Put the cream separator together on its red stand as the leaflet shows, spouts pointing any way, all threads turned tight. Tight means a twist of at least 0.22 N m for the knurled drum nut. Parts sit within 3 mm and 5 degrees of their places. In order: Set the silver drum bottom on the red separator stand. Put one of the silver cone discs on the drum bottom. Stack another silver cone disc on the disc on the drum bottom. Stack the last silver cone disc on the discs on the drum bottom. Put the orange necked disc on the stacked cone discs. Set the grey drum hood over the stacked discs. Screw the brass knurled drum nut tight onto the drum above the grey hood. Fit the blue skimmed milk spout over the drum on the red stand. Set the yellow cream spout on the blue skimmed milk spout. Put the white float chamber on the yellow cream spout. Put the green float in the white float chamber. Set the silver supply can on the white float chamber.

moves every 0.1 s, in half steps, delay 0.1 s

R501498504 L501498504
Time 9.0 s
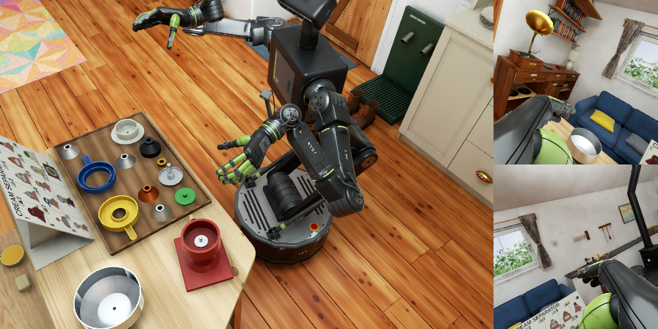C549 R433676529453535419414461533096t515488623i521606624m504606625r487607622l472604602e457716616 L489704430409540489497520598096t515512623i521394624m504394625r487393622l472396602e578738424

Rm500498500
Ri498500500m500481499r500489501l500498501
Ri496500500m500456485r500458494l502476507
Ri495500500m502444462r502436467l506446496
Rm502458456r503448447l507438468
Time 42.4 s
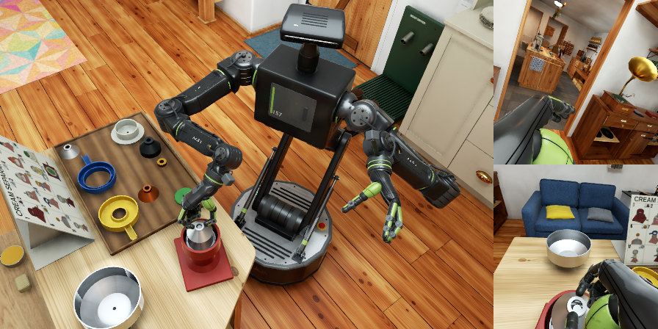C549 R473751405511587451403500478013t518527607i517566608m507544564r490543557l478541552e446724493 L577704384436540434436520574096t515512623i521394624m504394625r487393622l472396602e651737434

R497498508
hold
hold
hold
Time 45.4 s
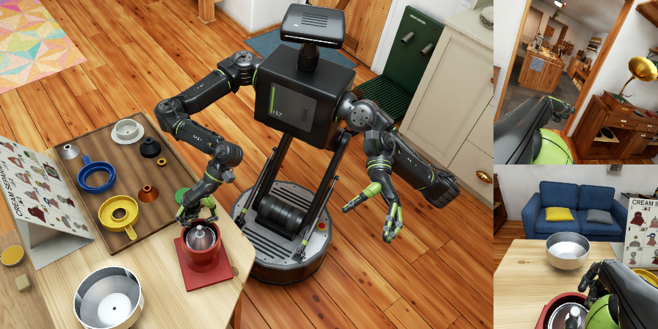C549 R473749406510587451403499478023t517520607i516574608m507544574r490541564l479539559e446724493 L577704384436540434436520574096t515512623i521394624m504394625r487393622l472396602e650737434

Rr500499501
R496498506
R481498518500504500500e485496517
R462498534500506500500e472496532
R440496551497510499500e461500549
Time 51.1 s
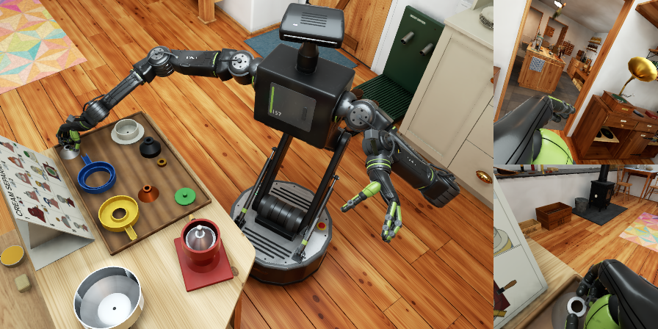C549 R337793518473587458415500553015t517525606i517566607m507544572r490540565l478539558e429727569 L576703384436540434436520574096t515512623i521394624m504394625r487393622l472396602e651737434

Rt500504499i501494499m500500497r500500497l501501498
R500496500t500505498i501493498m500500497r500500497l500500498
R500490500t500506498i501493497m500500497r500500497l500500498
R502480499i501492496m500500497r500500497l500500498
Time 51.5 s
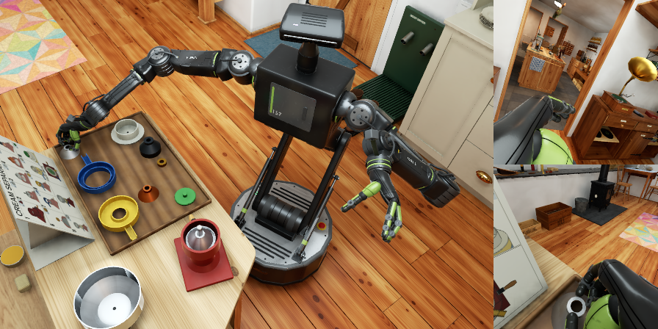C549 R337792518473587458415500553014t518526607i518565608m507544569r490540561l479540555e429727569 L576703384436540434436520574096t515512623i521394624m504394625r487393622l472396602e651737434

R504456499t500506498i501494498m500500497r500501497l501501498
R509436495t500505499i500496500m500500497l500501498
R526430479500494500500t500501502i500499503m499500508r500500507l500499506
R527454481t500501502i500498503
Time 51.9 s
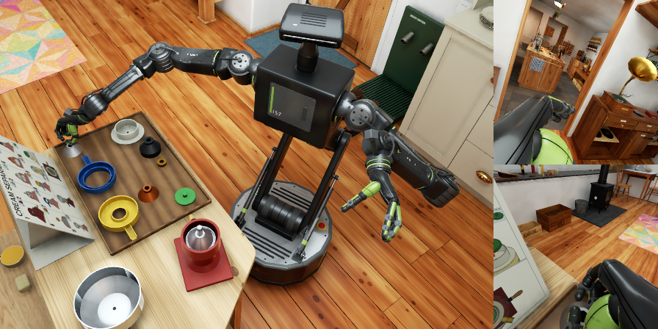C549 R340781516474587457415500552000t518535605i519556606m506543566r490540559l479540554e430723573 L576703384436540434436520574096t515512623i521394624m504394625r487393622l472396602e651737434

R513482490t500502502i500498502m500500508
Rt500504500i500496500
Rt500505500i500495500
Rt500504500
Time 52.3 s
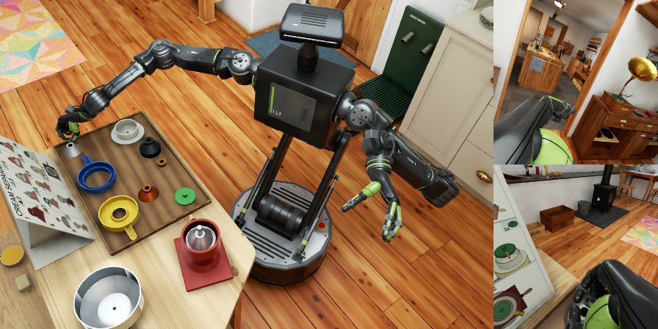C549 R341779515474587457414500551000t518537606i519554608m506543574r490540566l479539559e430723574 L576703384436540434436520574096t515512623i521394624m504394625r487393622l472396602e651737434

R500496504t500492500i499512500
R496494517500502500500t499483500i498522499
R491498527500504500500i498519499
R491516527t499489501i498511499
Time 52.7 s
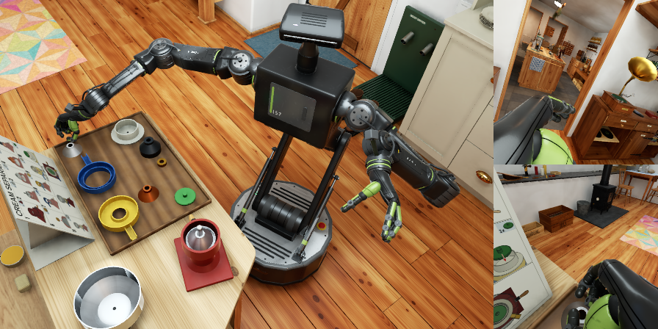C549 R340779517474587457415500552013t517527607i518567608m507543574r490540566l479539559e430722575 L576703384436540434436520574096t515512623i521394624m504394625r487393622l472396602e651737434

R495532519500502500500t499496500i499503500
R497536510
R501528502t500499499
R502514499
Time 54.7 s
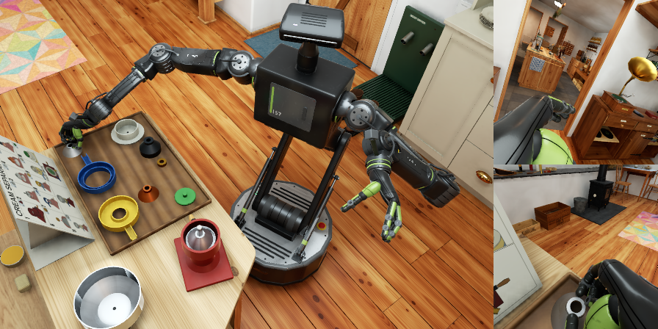C549 R339793520473586457416500554015t517524606i518564608m507543574r490540566l479539560e430726573 L576703384436540434436520574096t515512623i521394624m504394625r487393622l472396602e651737434

Rt501508498i501495497m500500497r500500497l501500497
Rt500509498i501493497
Rt500507497i502491496m500500497r500500497
R502496499t500508497i502490496m500500497r500500497l501500497
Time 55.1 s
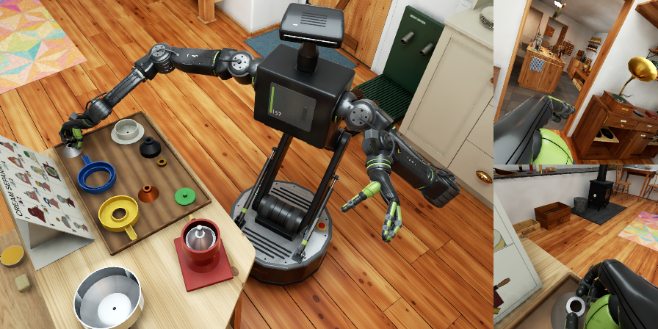C549 R339792520473586457416500554014t518526607i517565608m507543571r490540563l479539557e430726573 L576703384436540434436520574096t515512623i521394624m504394625r487393622l472396602e651737434

R502490499m500500497
R502478499m500500497r500500497
R504456499m500500497r500500497l500500498
R509436495
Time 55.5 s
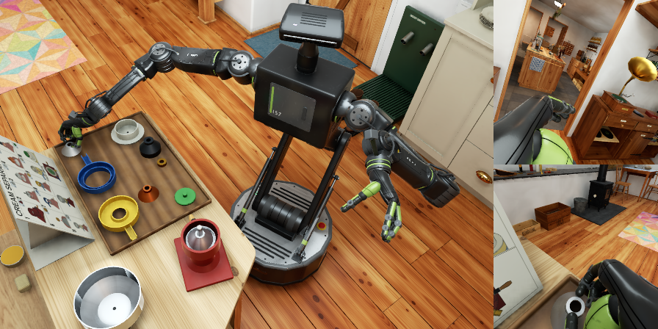C549 R339790520473586457416500554013t518526607i518565608m507543568r491540560l480539554e430726573 L576703384436540434436520574096t515512623i521394624m504394625r487393622l472396602e651737434

R528428478502494499500m500500497r499501498l500501498
R551428459502488499500
R566440444500486500500
R576450436500484500500i501491496m500501498r500501499l500501499
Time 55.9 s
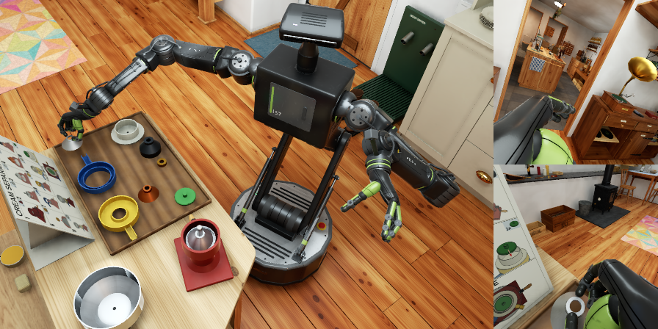C549 R347775514475587456413500549013t518526607i518565608m507544565r490541558l479540552e431721578 L576703384436540434436520574096t515512623i521394624m504394625r487393622l472396602e651737434

R579458433500482500500
R579458433500482500500
R578460431500482500500m500501499r500501499l500501499
R580462430500482500500
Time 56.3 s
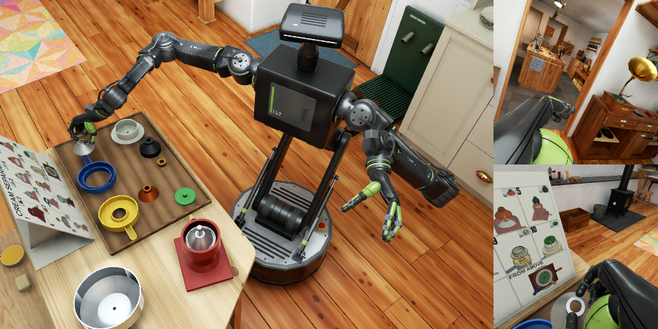C549 R364766499481587454407500538014t518526607i517565608m507545563r490541557l479541551e432719580 L576703384436540434436520574096t515512623i521394624m504394625r487393622l472396602e651737434

R580464430500484500500
R580464430500484500500
R580466430499484498500e486502469
R581468432499486498500
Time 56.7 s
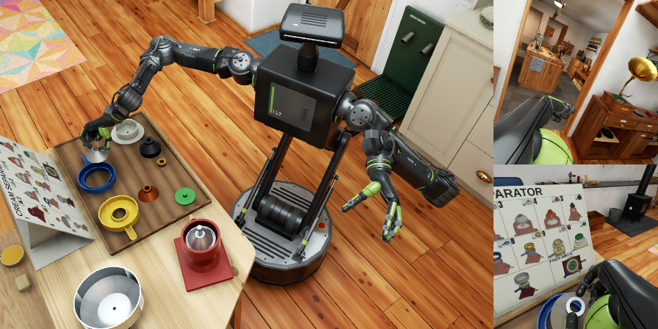C549 R382758484486587452404499526014t518526607i517565608m507545562r490542556l478542551e431720576 L576703384436540434436520574096t515512623i521394624m504394625r487393622l472396602e651737434

R581470432500486500500
R582472430500486500500
R582472430500488500500
R582474430500488500500
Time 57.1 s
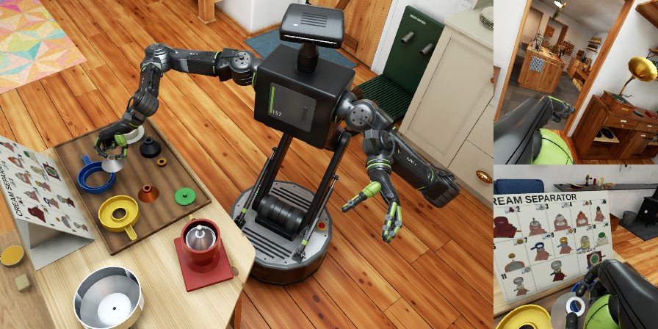C549 R400752469491586450401500516014t518526607i517565608m507545562r490542556l478542551e428722566 L576703384436540434436520574096t515512623i521394624m504394625r487393622l472396602e650737434

R580474430500486500500
R580474430500486500500
R583476431500488500500e498498413
R585478431500488500500e503494413
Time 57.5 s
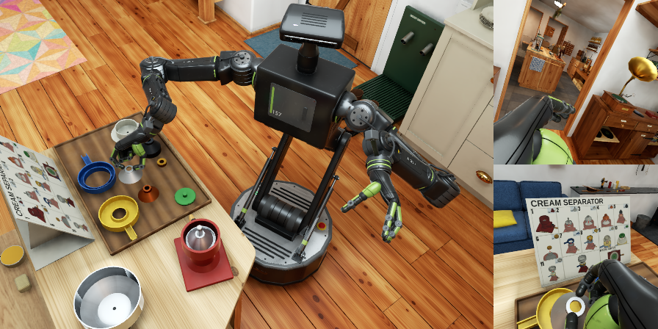C549 R417747453496587450400500507014t518526607i517565608m507545562r490542556l478542551e426724550 L576704384436540434436520574096t515512623i521394624m504394625r487393622l472396602e650737434

R582480430500486500500
R582482430500486500500
R582486430500486500500
R583488431500486500500e524494413
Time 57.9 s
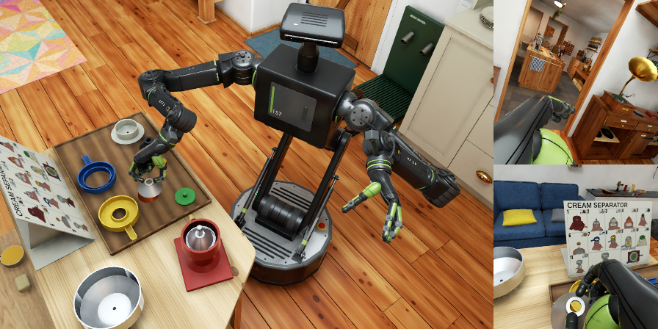C549 R436743437501587450400499497014t518526607i517565608m507545562r490542556l478542551e427724530 L576704384436540434436520574096t515512623i521394624m504394625r487393622l472396602e651737434

R583490431500486500500e530490416
R583492431499486498500t499508496r499501500e535492418
R582496430497486499500
R583500431498488501500
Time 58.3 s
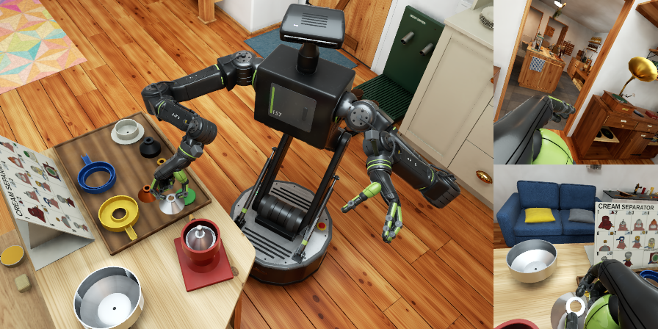C549 R454742422507587451401500487014t518526607i517565608m507545562r490542556l478542551e434722511 L577704384436540434436520574096t515512623i521394624m504394625r487393622l472396602e651737434

R579506433500488500500
R571516440500488500500e547500439
R549532460
R525540482498496501500
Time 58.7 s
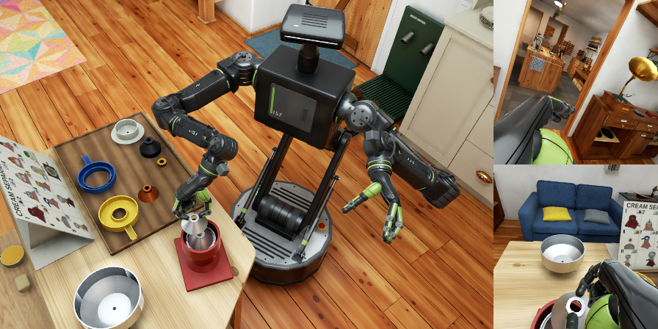C549 R471745407510587452402500478014t517526607i517565609m507545562r489543556l478542551e444723496 L577704383436540434436520574096t515512623i521394624m504394625r487393622l472396602e651737434

R509528495
R501508502
hold
hold
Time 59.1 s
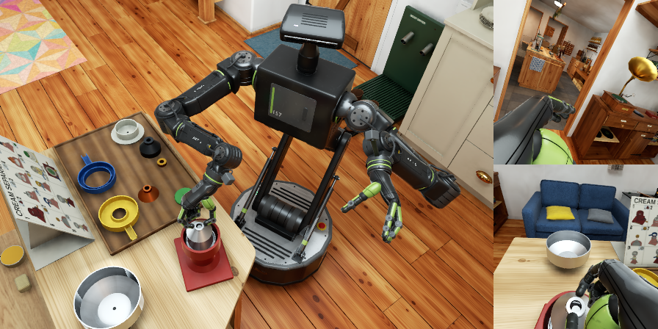C549 R473750405511587452403499477014t517526607i517565609m507545562r489543556l478542551e447725493 L577704384436540434436520574096t515512623i521394624m504394625r487393622l472396602e650737434

R499498503
hold
R497498503
R496500506
hold
R499498503
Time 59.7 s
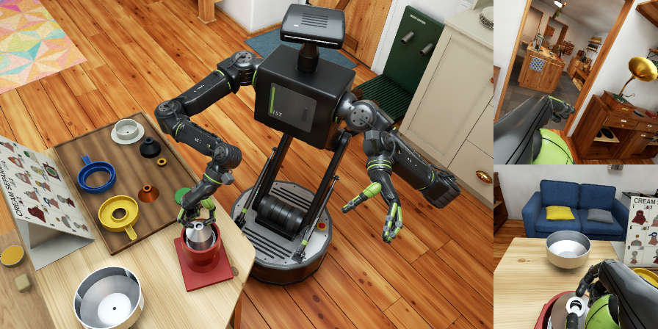C549 R473751406511587452403499477014t517526607i517565609m507545562r489543556l478542551e446726494 L577704384436540434436520574096t515512623i521394624m504394625r487393622l472396602e651737434

hold
hold
R501498504499500498500
R503498503499500496500
R501504504499500496500
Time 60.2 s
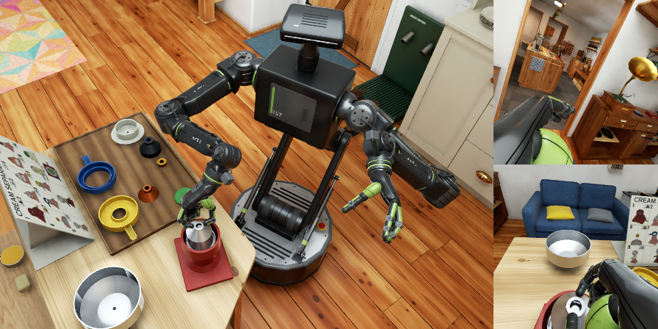C549 R473751406512587451403500477014t517526607i517565609m507545562r489543556l478542551e446726494 L577704384436540434436520574096t515512623i521394624m504394625r487393622l472396602e651737434

R501510504
R499516503
R501520502
R499528503
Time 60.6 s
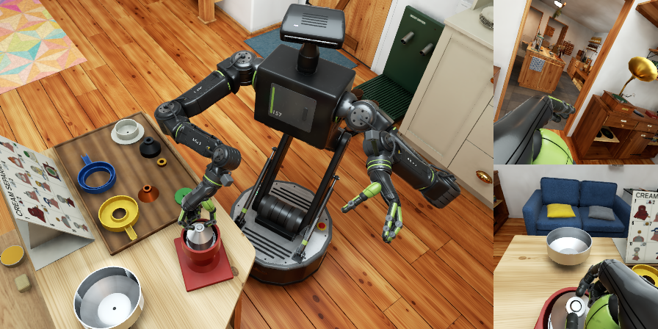C549 R473754406513586451403501477014t517526607i517565609m507545562r489543556l478542551e446728495 L577704384436540434436520574096t515512623i521394624m504394625r487393622l472396602e651737434

R499534503
R499528503
R499516503
R499506503
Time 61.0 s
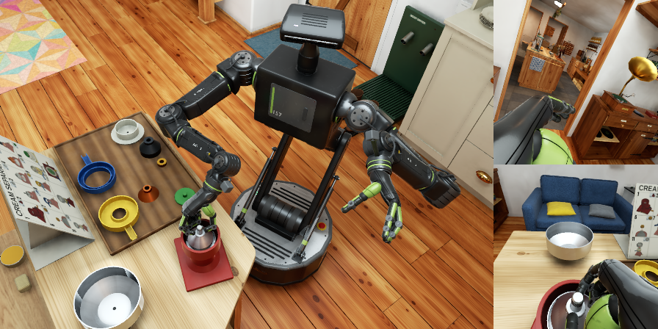C549 R473760406513586451403501477014t517526607i517565609m507545562r489543556l478542551e446731495 L577704384436540434436520574096t515512623i521394624m504394625r487393622l472396602e651737434

hold
hold
Rt499504498i501495498
R499498503500496500500t499500500i500499500e495494504
Rt500498500i500502500e495494504
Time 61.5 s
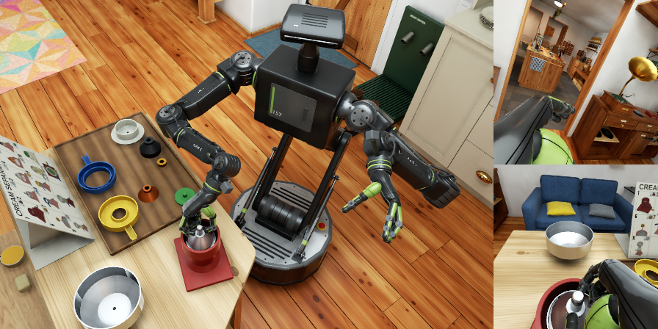C549 R473761406513586451403501477014t517526607i517565609m507545562r489543556l478542551e446732495 L577704384436540434436520574096t515512623i521394624m504394625r487393622l472396602e651737434

Rt500495500i500505500
R501488502500502500500t500492499i499509499m500499503r500499502l500499501
R501474504500504500500t500496499i499507499m500499506r500499504l501497503
R501460504l501498505
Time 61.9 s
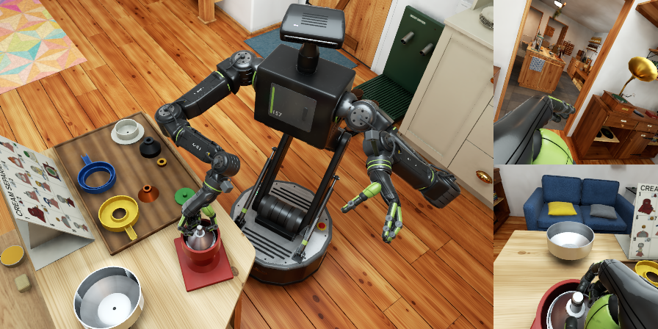C549 R473759406513586451403501476023t517520607i517572608m507545564r490542557l478541551e446731496 L577704384436540434436520574096t515512623i521394624m504394625r487393622l472396602e651737434

R499454503i500501500m500500506r500499506
R499454503m500500506l500500502
R499462503m500499505r500499504l500501503
R501476502i500499500r500499503
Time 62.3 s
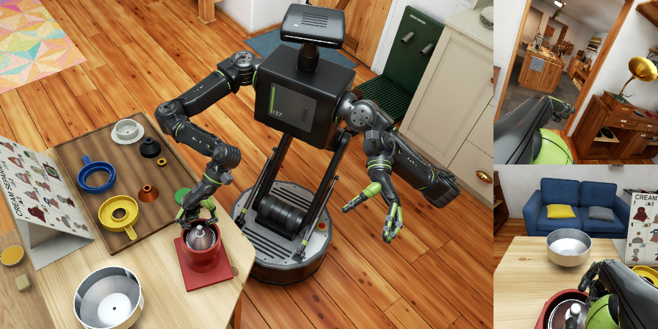C549 R473750406513586451403501477024t517520606i517574608m507544572r490541563l478539556e446727494 L577704384436540434436520574096t515512623i521394624m504394625r487393622l472396602e651737434

Rr500500502l500500503
R499498503m500500501
hold
R496498506t500499500i500501500e495494504
R483498524497502499500l501500501e485496517
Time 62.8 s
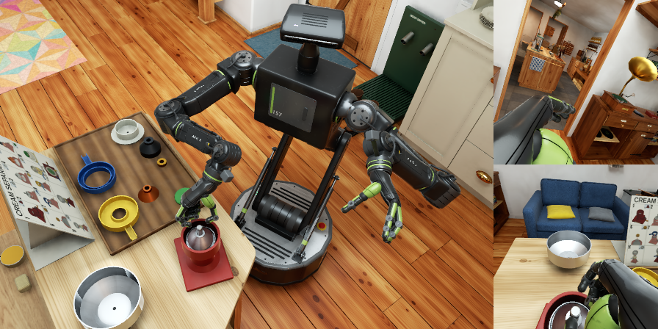C549 R473749406513586451403501477023t517520606i517573608m507543574r490541566l478539559e446726494 L577704384436540434436520574096t515512623i521394624m504394625r487393622l472396602e651737434

R466496545497504499500e466502541
R449498567498504501500e455504560
R437502580498504501500
R433506586500506500500
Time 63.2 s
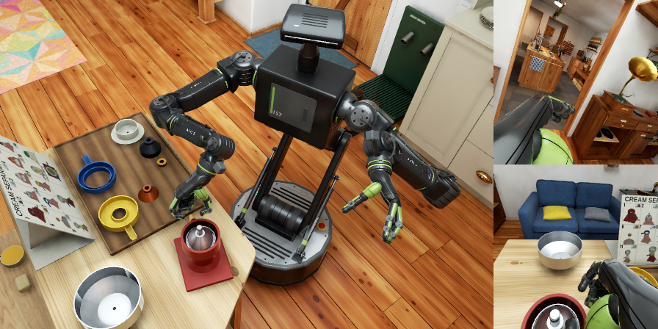C549 R467748414511586450402501479025t517519606i517574608m507543574r490541566l479539560e440726502 L577704384436540434436520574096t515512623i521394624m504394625r487393622l472396602e651737434

R433508588500506500500
R433514588497506499500e461506603
R434522585497506499500e468504607
R436532583498506501500e476506610
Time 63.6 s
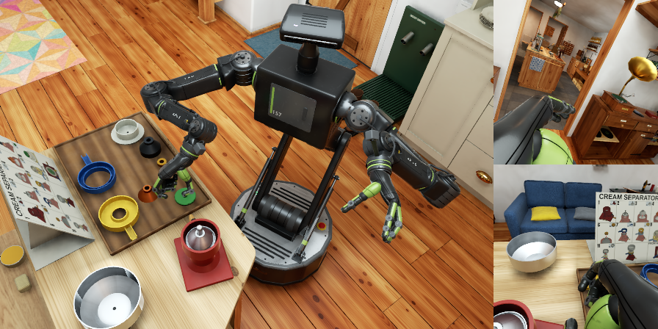C549 R452751433509585448401501483025t517519606i517574608m507543574r490541566l479539560e430728523 L577704384436540435436520574096t515512623i521394624m504394625r487393622l472396602e651737434

R437540580498506501500e485508611
R439548580e493504614
R442552576499504498500e500494610
R443556574498506501500
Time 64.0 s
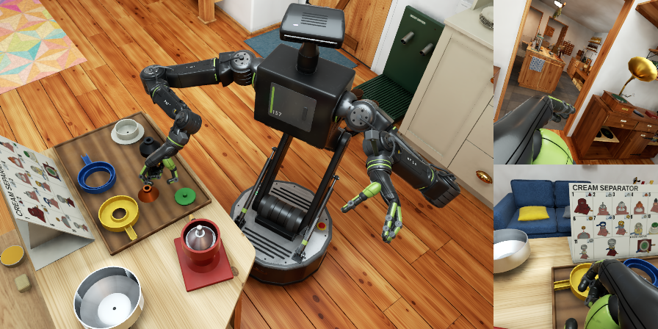C549 R438759450507584447401500487025t517519606i517574608m507543574r490541566l479539560e426729547 L576704384436540434436520574096t515512623i521394624m504394625r487393622l472396602e651737434

R444562571498506501500
R450568564
R459572555500502500500
R473568536500502500500
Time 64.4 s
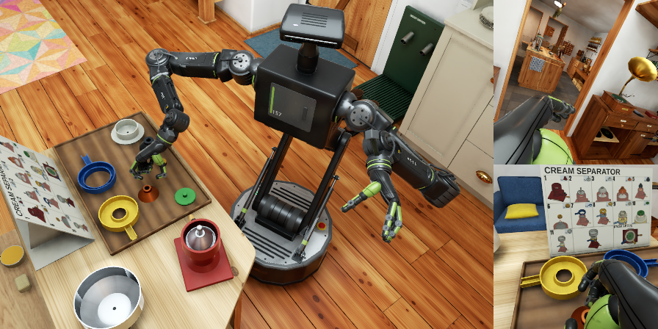C549 R426773465505584445400500490025t517519606i517574608m507543574r490541566l479539560e428727567 L576703384436540434436520574096t515512623i521394624m504394625r487393622l472396602e651737434

R486554518
R494532507
hold
hold
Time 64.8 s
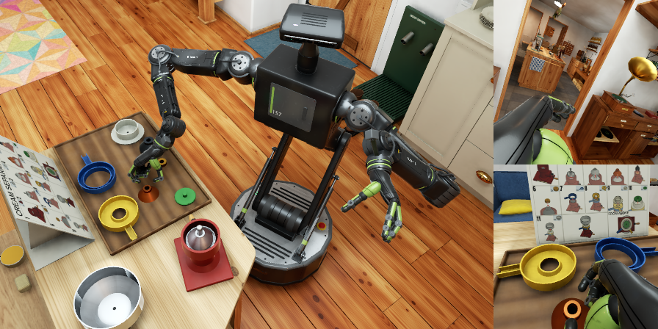C549 R422785470505584446400500491025t517519606i517574608m507543574r490541566l479539560e430728572 L576703384436540434436520574096t515512623i521394624m504394625r487393622l472396602e651737434

hold
hold
hold
R504498499
hold
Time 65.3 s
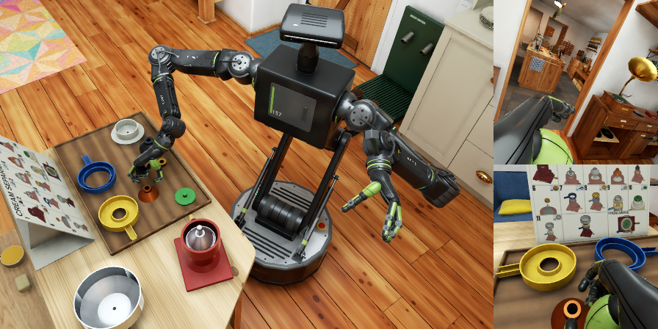C549 R422785470505584446400500491025t517519606i517574608m507543574r490541566l479539560e430728572 L576703384436540434436520574096t515512623i521394624m504394625r487393622l472396602e651737434

hold
R500498500
hold
R499500498
R495516493
R492530490t500505500i500495500
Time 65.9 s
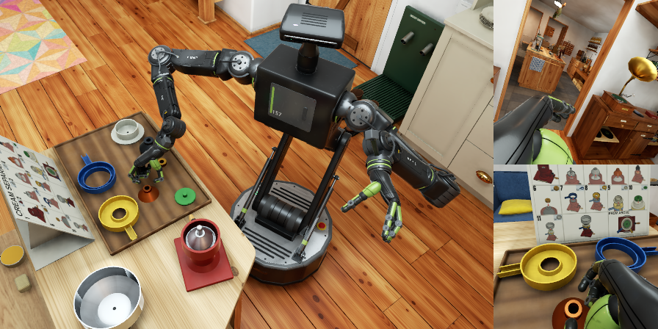C549 R422785470505584446400500491025t517519606i517574608m507543574r490541566l479539560e430728571 L576703384436540434436520574096t515512623i521394624m504394625r487393622l472396602e651737434

R493532494
R497526499t500504500i500495500
R500514500i501495500
Rt501502500i501495500
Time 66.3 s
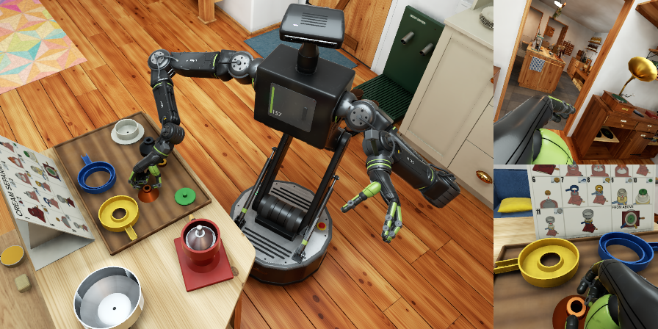C549 R421792468505584446400500491018t517524606i517569608m507543574r490541566l479539560e430731569 L576704384436540434436520574096t515512623i521394624m504394625r487393622l472396602e651737434

Rt501502500i501495500
Rt500501500i500499500
Rt499502499i500497498m500500499l500500499
Rt500505498i501495497m500500497r500500497l500500497
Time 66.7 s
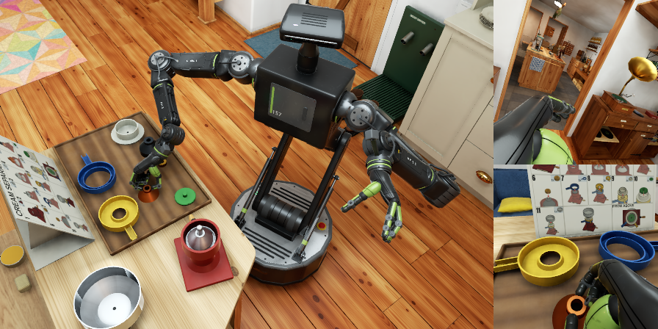C549 R421792468505584446400500491015t517524607i518566608m507543574r490541566l479539560e430731569 L576703384436540434436520574096t515512623i521394624m504394625r487393622l472396602e651737434

Rt500507497i501493496
Rt500506498m500500497r500500497
R501496502t500507498i501491497m500500497r500500497l501501498
R501486502m500500497l501501498
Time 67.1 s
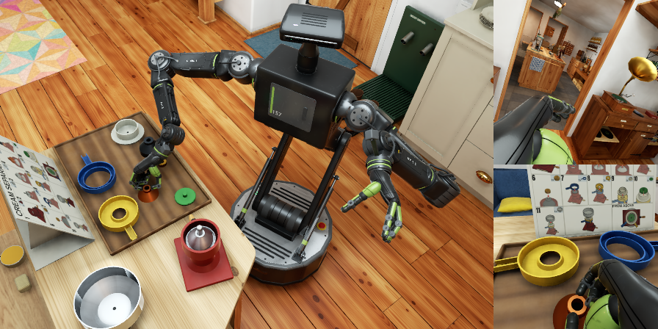C549 R421792468505584446400500491014t517526606i517566608m507543571r490540563l478540557e430731569 L576703384436540434436520574096t515512623i521394624m504394625r487393622l472396602e651737434

R500472500t500507497m500500497r500500497l501501498
R503450497m500500497r500501497l500500498
R508430493
R519418478500498500500i502491496m500500497r500501497l500500498e492480486
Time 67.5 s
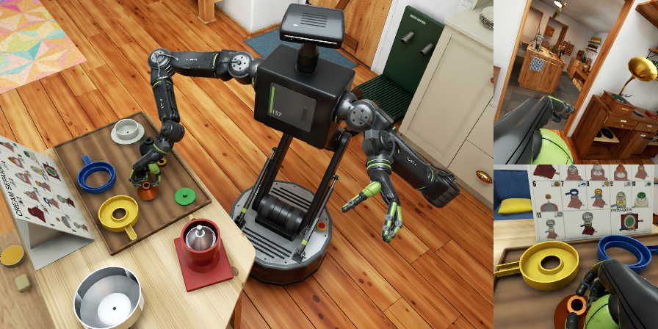C549 R421786468505584445400500491013t517526607i517565608m507544568r490541560l479541554e430729570 L576703384436540434436520574096t515512623i521394624m504394625r487393622l472396602e651737434

R532412462500496500500
R543414449500494500500
R549422443500494500500m500501498r500501498l500501498
R553428437501496502500
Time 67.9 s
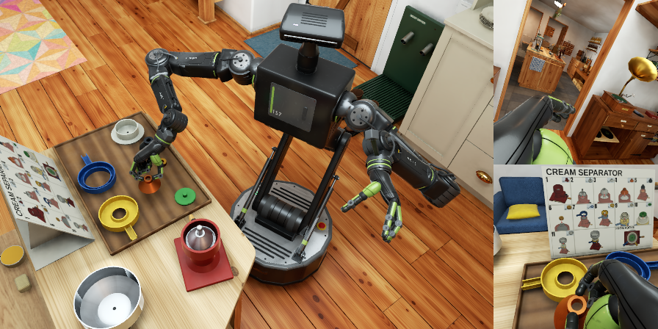C549 R427768461506584445401500489013t517526607i518566608m507544565r490542557l478541552e428727563 L576703384436540434436520574096t515512623i521394624m504394625r487393622l472396602e651737434

R554432434501496502500
R556434433500496500500
R558440433500496500500e506488395
R560446428500494500500e513484394
